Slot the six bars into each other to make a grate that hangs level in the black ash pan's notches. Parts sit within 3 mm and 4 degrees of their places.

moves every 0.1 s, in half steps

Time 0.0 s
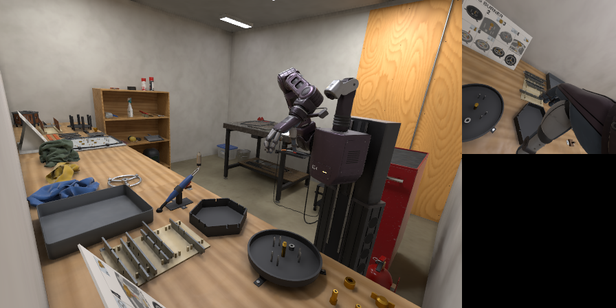C515 R548544432500600500407500464081t513490603i518589604m503590605r489590602l476588586e564484507

R501500498
hold
Ri501500500r500491501l500498501
Rm501500500r500464495l502480506
Ri502500500m502500500r502446473l505455497
Rr502456456l506448473
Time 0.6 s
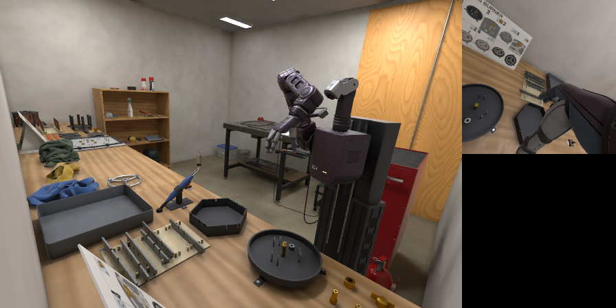C515 R547544432500600500407500464081t513490603i519589604m504590605r489554597l478567591e564484507

Rl504466460
hold
Rl500500487
Rr500500498l501500498
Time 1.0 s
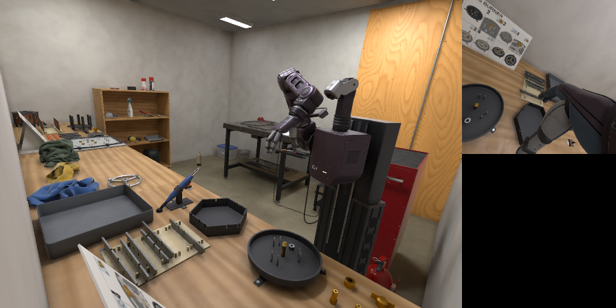C515 R547544432500600500407500464081t513489603i520589604m505590605r491533559l482532552e564484507

R503498499r500500498l500500498
R503490499e500490500
R503480499r500500498e500480500
R501472498e500470500
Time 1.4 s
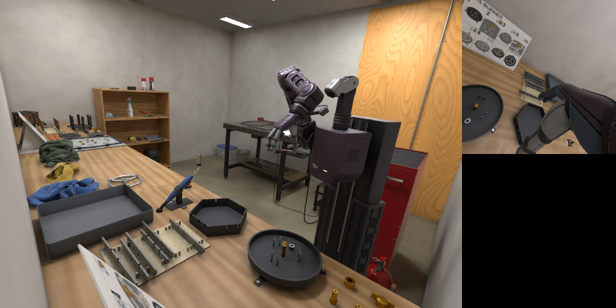C515 R548542432500600500407500464081t513489603i520589604m505590605r491533557l482533551e564482507

R501464498r500500498e500462500
R500454500e500456500
R502446501e501452503
R503442499e501452503
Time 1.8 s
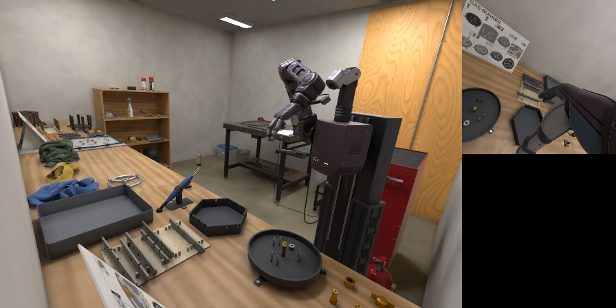C515 R548532433500600500407500464081t513489603i520589604m505590605r491533556l482533550e564474507

R503446499e500454500
R501452498e500454500
R501456498e500454500
R501456498e501454498
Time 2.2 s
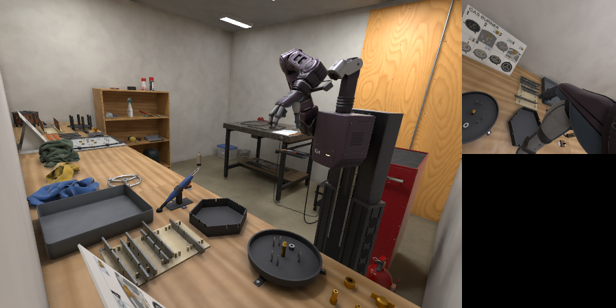C515 R547523432500600500407500464081t513489603i520589604m505590605r491533556l482533550e564465508

R503454499e500454500
R503454499e500454500
R503454499e500454500
R501456498e500454500
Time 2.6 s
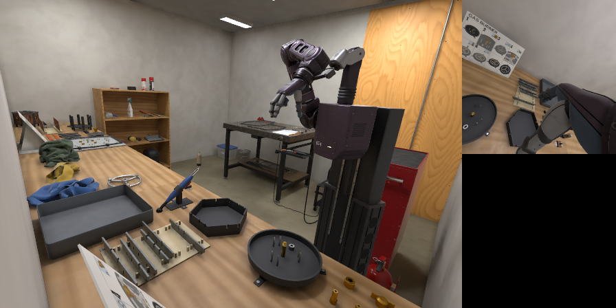C515 R548514432500600500407500464081t513489603i520589604m505590605r491533556l482533550e564456508

R501454498e500454500
R501456498e500454500
R503454499e500454500
R503454499e500454500
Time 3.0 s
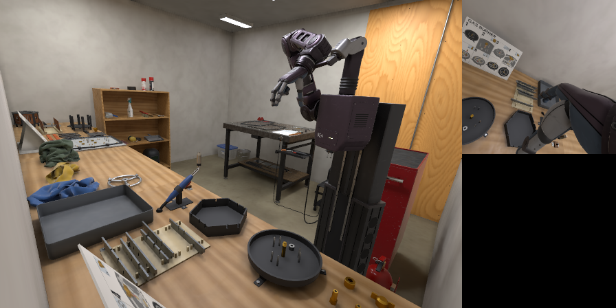C515 R548505432500600500407500464081t513489603i520589604m505590605r491533556l482533550e564447508

R501454498e500454500
R501452498e500454500
R501456498e500454500
R503454499e500454500
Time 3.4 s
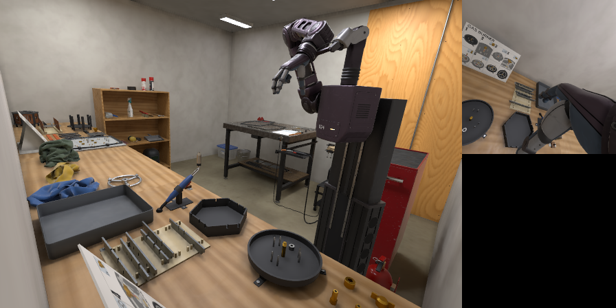C515 R547496432500600500407500464081t513489603i520589604m505590605r491533556l482532550e564438508

R503456499e500454500
R503454499e500454500
R501454498e500454500
R501456498e500454500
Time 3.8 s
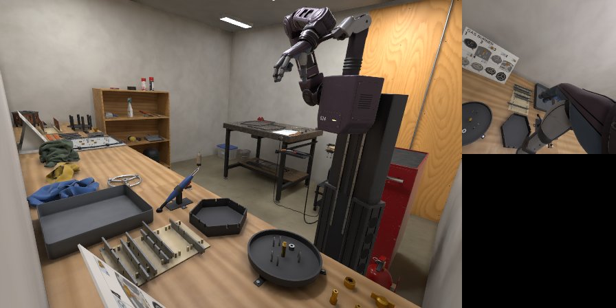C515 R548486432500600500407500464081t513489603i520589604m505590605r491533556l482533550e564429508

R501456498e500454500
R503456499e500454500
R503458499e498456499
R503464499e499456497
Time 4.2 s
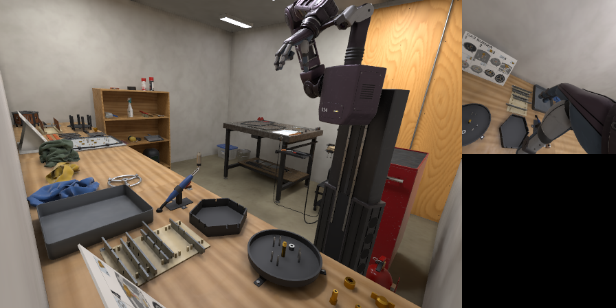C515 R548478432500600500407500464081t513489603i520589604m505590605r491533556l482532550e564420507

R501474498e499466497
R501486498e501482498
hold
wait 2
R504500497499500497500
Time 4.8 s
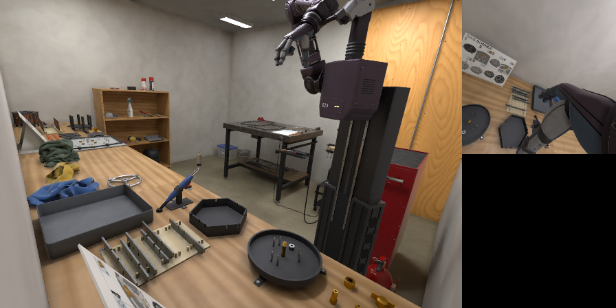C515 R548476432500600500407500464081t513489603i520589604m505590605r491533556l482532550e564415507

R508508493494500493500
R515516487490502484500
R525526481484504473500
R536532475479506459500
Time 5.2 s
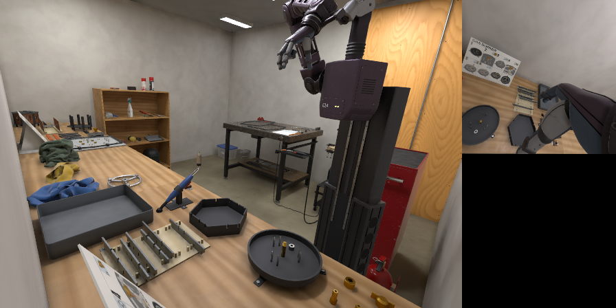C515 R550478431507600495407505465081t513489603i520589604m505590605r491533556l482532550e561417507

R545536470474510448500
R553532467470516437500
R561528465467522425500e428556508
R566520463466526413500e420570511
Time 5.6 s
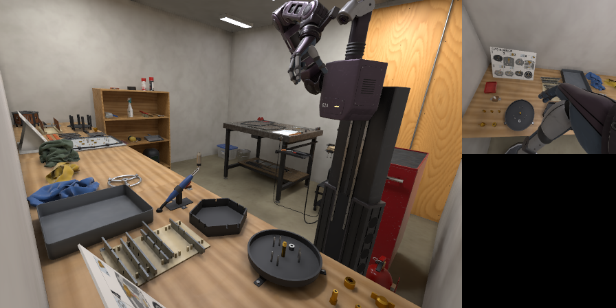C515 R561485423546584472413538470081t513489603i520589604m505590605r491533556l482532550e550425508

R564506464466532402500e418580514
R558492466468540390500e421592518
R545476470473546379500e425604524
R525464474479550371500e429616529
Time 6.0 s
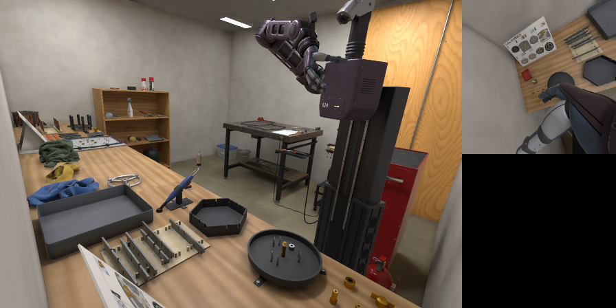C515 R573482415576528442450583474081t513489603i520589604m505590605r491533556l482532550e535442512

R498456481485552363500e435626534
R470456488489554354500e446632539
R438464495495556345500e457640548
R411480507499554343500e472646551
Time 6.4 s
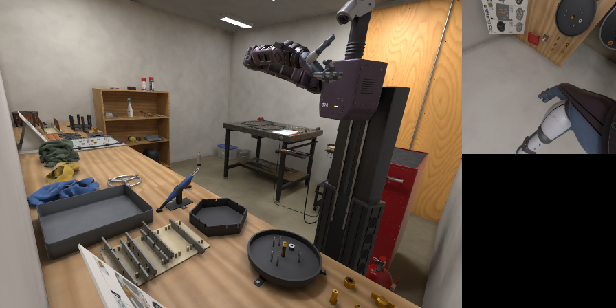C515 R567472412541459418531590470081t513489603i520589604m505590605r491533556l482532550e525466519

R389502521501552339500
R372530533501550339500
R363562546500550341500e516638569
R365592560497550342500e530630572
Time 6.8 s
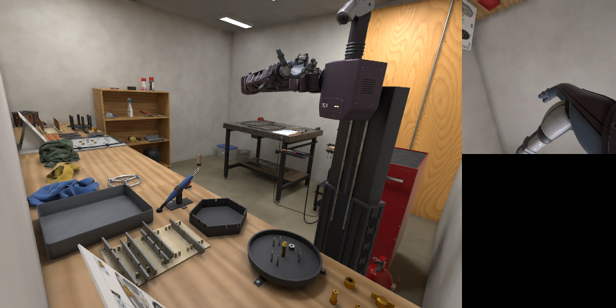C515 R540476418459459418583521448081t513489603i520589604m505590605r491533556l482532550e524493530

R374618575494552344500e542618575
R388638587492554353500e552606573
R405652599490556361500e558590574
R426660606490560371500e562576571
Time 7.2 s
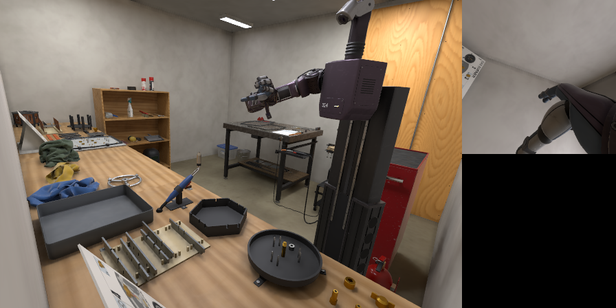C515 R518500433422513439550453427081t513489603i520589604m505590605r491533556l482532550e534514545

R443664612492562381500e564562566
R461660616495564394500e562550560
R480652619499564404500e560540557
R496642615502562415500e556532551
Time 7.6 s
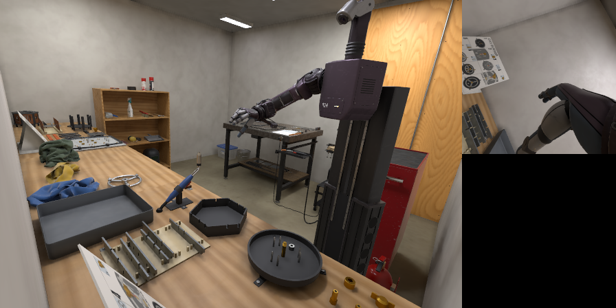C515 R508537460439574470463441428081t513489603i520589604m505590605r491533556l482532550e546525557

R511626609504556427500e552522544
R520608598506552436500e546516539
R527590588508546446500e539510534
R529574575508538455500e534506527
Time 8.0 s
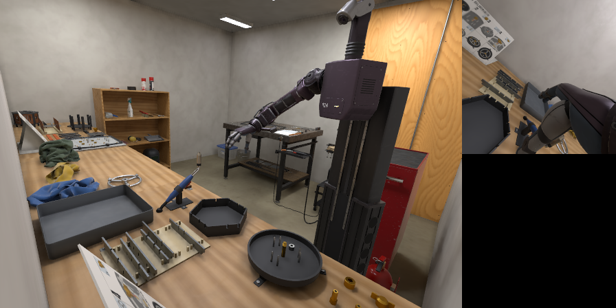C515 R512560481471595488420469449081t513489603i520589604m505590605r491533556l482532550e555528565

R527556561507532466500e527504524
R523542546506524474500e520502518
R517526530506516483500
R510512516
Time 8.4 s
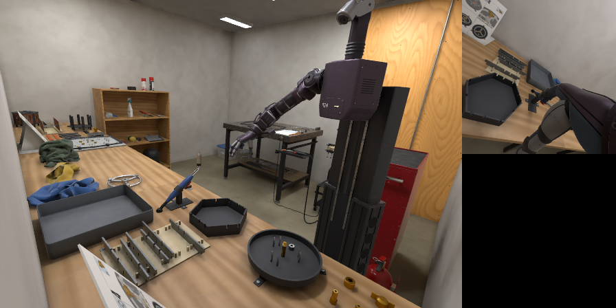C515 R517569491489599495408488463081t513489603i520589604m505590605r491533556l482532550e560529568

R505504504
R501500498500500500500
hold
hold
hold
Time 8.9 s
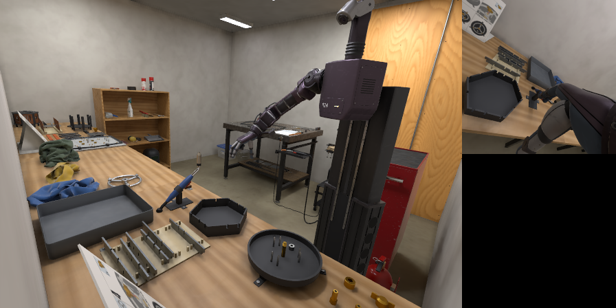C515 R518570492490599496407489464081t513489603i520589604m505590605r491533556l482532550e560529569

hold
hold
R502498496
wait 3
B501500502
B507501510
B515503521
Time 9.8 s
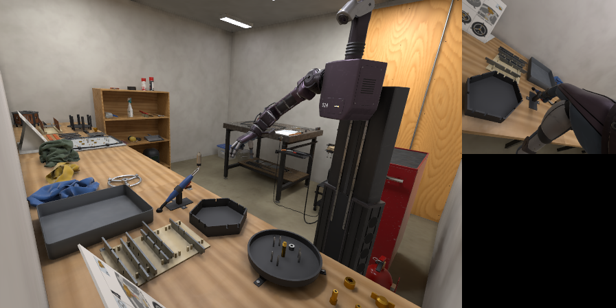C515 R517569491490599495408489463081t513489603i520589604m505590605r491533556l482532550e558529567

B523505533
R494504490 B530507544
B537508554
B543510561
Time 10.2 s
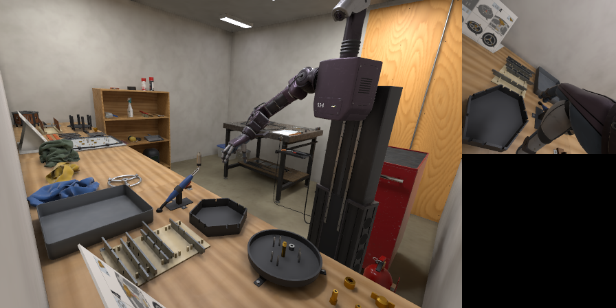C515 R507569469490599494413489452081t513489603i520589604m505590605r491533556l482532550e539529550

B547511568
B550512574
B552513577
B554514579
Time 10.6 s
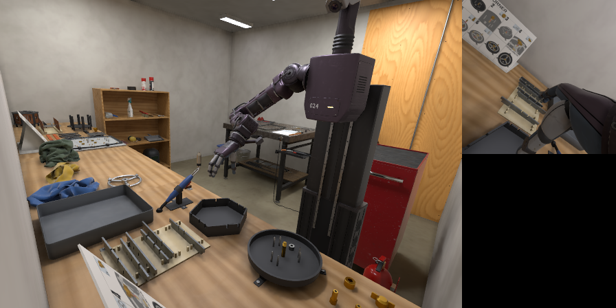C515 R497569430492599492425489434081t513489603i520589604m505590605r491533556l482532550e510529516

B553514578
B552513577
B549512571
B545511565
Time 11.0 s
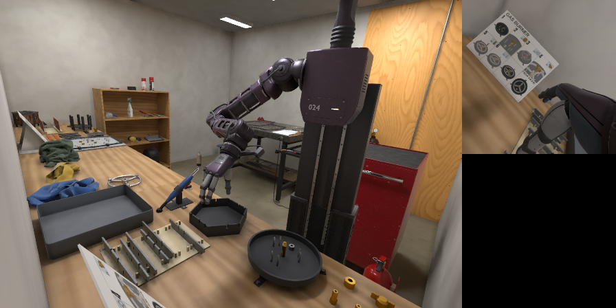C515 R496570386494599491442489419081t513489603i520589604m505590605r491533556l482532550e489529474

B540509558
B533507549
B526506538
B519504528
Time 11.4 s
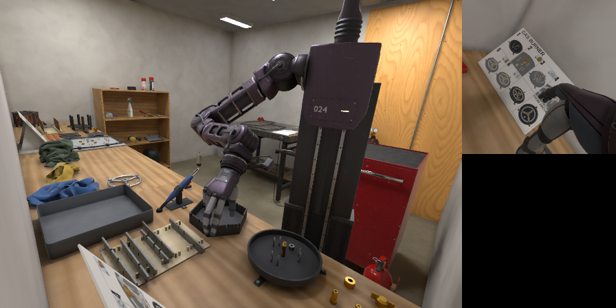C515 R501570358495599490455489411081t513489603i520589604m505590605r491533556l482532550e481529444

B511502516
hold
hold
hold
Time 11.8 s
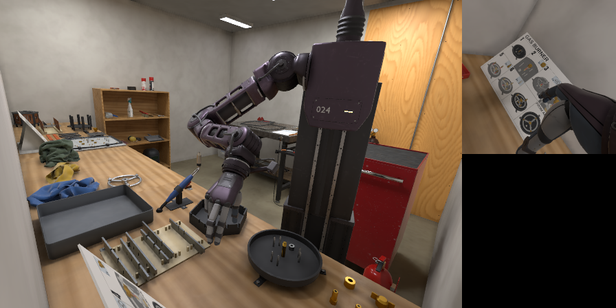C515 R502569353496599490458489410081t513489603i520589604m505590605r491533556l482532550e480529438

hold
hold
hold
hold
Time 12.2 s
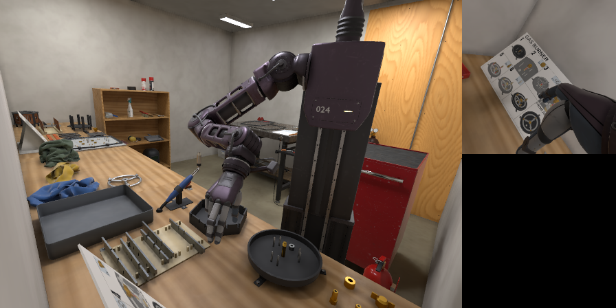C515 R502569353496599490458489410081t513489603i520589604m505590605r491533556l482532550e480529438

hold
R491506509502502501500t500503501i500496501m500496500
R477514520502504501500t500512501i500485501m500488500
R453530538503510504500m500488500
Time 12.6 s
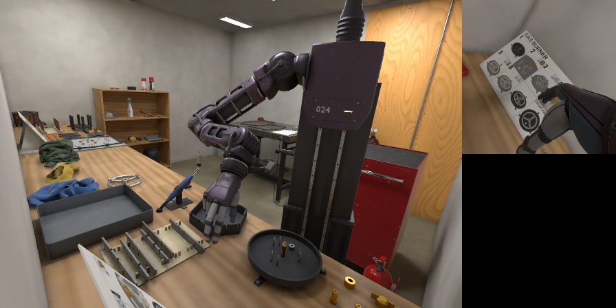C515 R500571355495599491457489411079t513493604i520583606m505585605r491533556l482532550e479528440

R434542555505514504500t500513500i500489500m500488500
R416554571506516505500t500511500i500490500m500488500
R405560579508518506500t500513500i500488500m500488500
R399564583508518506500t500514500i500489500m500488500
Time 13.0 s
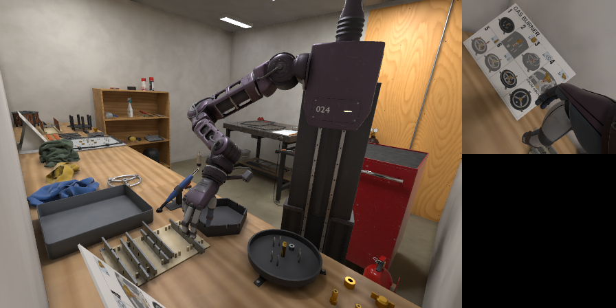C515 R484581368491600495448491415047t513509605i520567606m505569605r491533556l482532550e477520451

R400564581507518508500t500512500i500488500m500488500e488456539
R397568582508518506500t500510500i500487500m500488500
R400570581510520507500t500510500i500489500m500488500
R401572579510518507500t500509500m500494500
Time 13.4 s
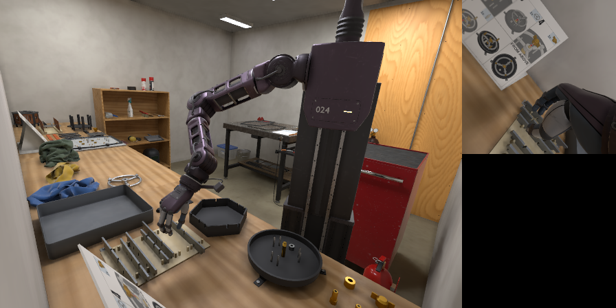C515 R464594385487599502438494422019t513522605i520553606m505555606r491533556l482532550e476514458

R406574577508518506500t500504500m500495500
R414572570507514503500t500502500m500499500
R428568559505512503500t500505499i500497499m500496499l501500499
R450556541t500501500i500499500m500499500
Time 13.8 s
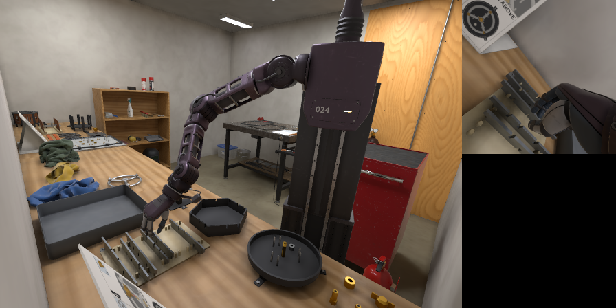C515 R447608400486599508431496428010t513528605i520550605m505551605r491533556l482532550e478517459

R471540524503504504500t500501500m500499500
R489520510i500501500
hold
Rl500500501
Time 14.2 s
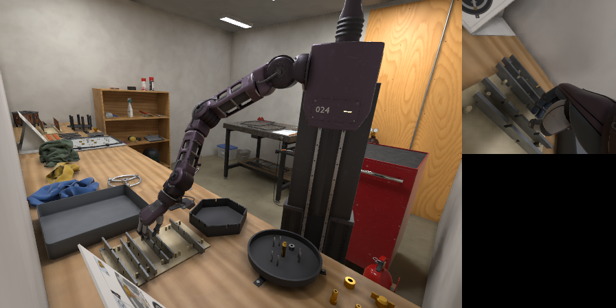C515 R443614403484598510429496429008t513528605i520549605m505550605r491533555l482532550e480521458

hold
hold
R503506499500502500500
R503514499
R504522497
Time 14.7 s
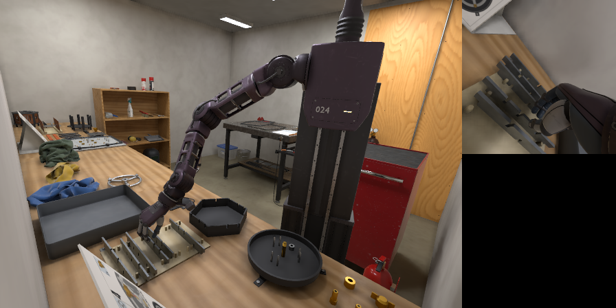C515 R443615403485598510429496430008t513528605i520549605m505550605r491533555l482532550e480522458

R504528497
R503526499
R503520499
hold
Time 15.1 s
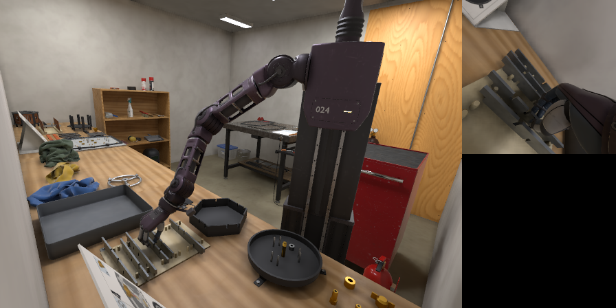C515 R443620403485598510429496430008t513528605i520549605m505550605r491533555l482532550e483527456

hold
hold
Rt500506500i500495500m500495500
hold
R503500499t500502500i500495500m500494500
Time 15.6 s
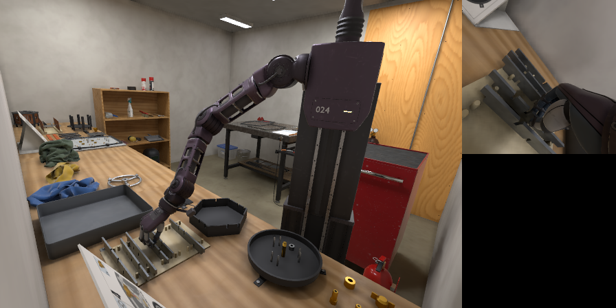C515 R443620403485598510429496430003t513531605i520546605m505546606r491533555l482532550e483527456

Rt500503499i500498500m500499499
Rt502517493i498494497m499494496r500501499l500500499
Rt504529486i497488494m499488493r500500498l501500498
Rt505536479i496484491m499484490r500500497
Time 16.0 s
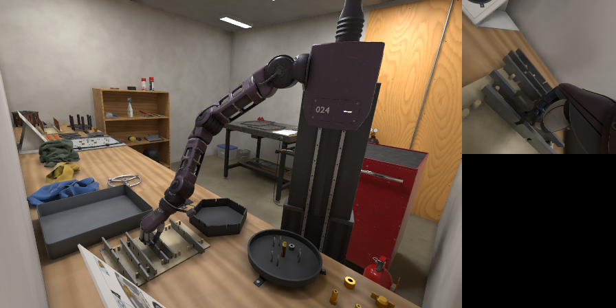C515 R443621403485598510429496430000t513533604i520544605m505545605r492534554l482533549e483527456

Rl501500498
Rr500500498l501500498
Rr500500498l500500498
R503498499r500500498l500500498
hold
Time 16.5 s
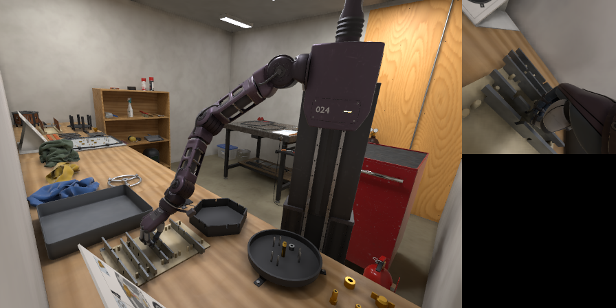C515 R443621403485598510429496430000t512533604i520544605m505545605r492533551l482533546e483527456

Rr500500498l500500498
hold
hold
Rt505533480r500501498l500501499
hold
hold
Rl502499502
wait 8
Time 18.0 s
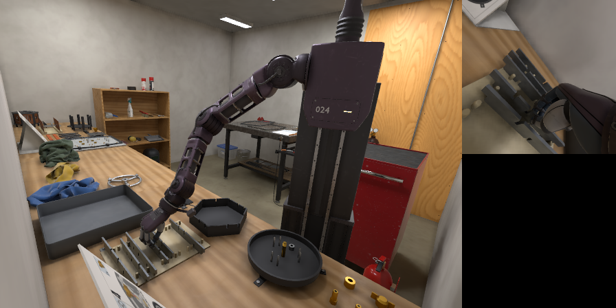C515 R443621403485598510429496430000t512534604i520545605m505545605r492534548l483532546e483527456

R502478501
R500458500
R500440500
R503438499e471444511
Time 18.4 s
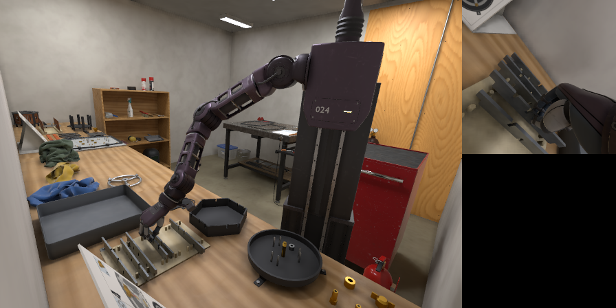C515 R443614403484598510429496430000t512534604i520545605m505545605r492534548l483532546e480522458

R503456499
R503482499
hold
hold
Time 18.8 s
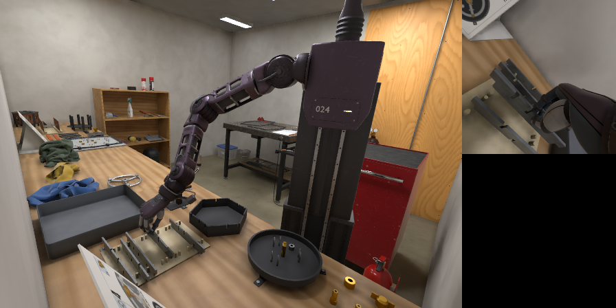C515 R443609403484598510429496430000t512534604i520545605m505545605r492534548l483532546e478517459

R510494507
R520490518
R536486537
R552482553
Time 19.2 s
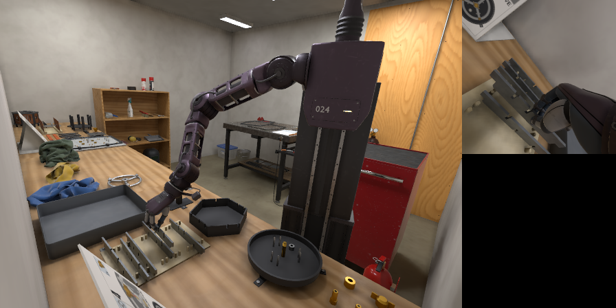C515 R448607408484598510429496430000t512534604i520545605m505545605r492534548l483532546e478514462

R570482573498500499500
R584484584
R590488591498502499500
R592492592e502468523
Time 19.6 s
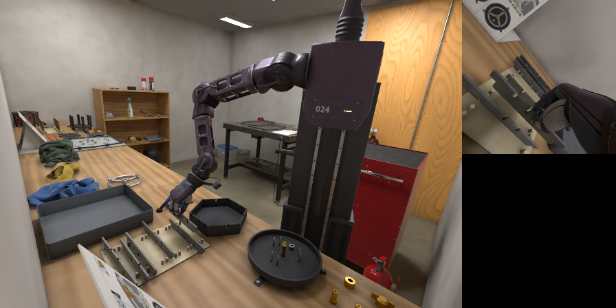C515 R464604424485598509428495430000t512534604i520545605m505545605r492534548l483532546e478505470

R592498592e506482520
R590500591497500501500
R591504594
R591506594
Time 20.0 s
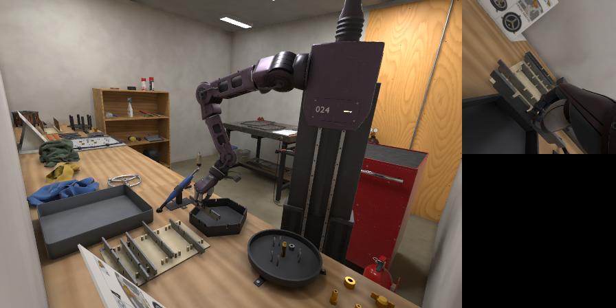C515 R481605442484598507428493431000t512534604i520545605m505545605r492534548l483532546e481503475

R591510594
R587514587498500499500
R578516579
R567518565
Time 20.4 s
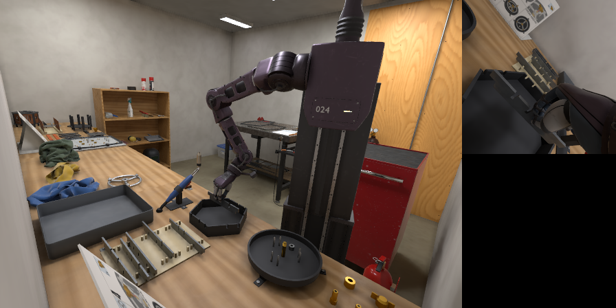C515 R498608459484599506428493431000t512534604i520545605m505545605r492534548l483532546e490507484

R548514544
R531510528
R515506511
hold
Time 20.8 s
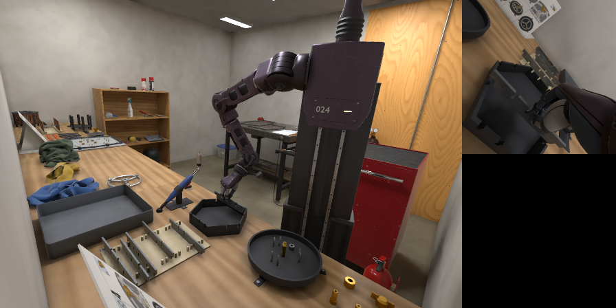C515 R503610465484599506428493431000t512534604i520545605m505545605r492534548l483532546e495510487

hold
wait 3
R499498497
R497498496
hold
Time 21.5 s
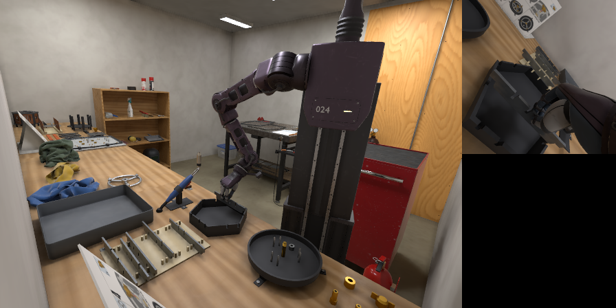C515 R503610464485599506428493431000t512534604i520545605m505545605r492534548l483532546e495510487

hold
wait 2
R504498497
R504498495499500502500
R506498496
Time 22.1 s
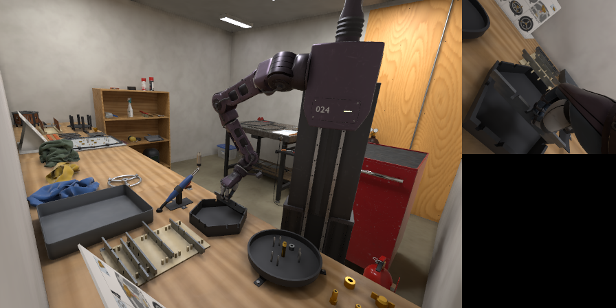C515 R503610464484599506428492431000t512534604i520545605m505545605r492534548l483532546e495510487

R506500496
R504504497
R502508496
R502510496
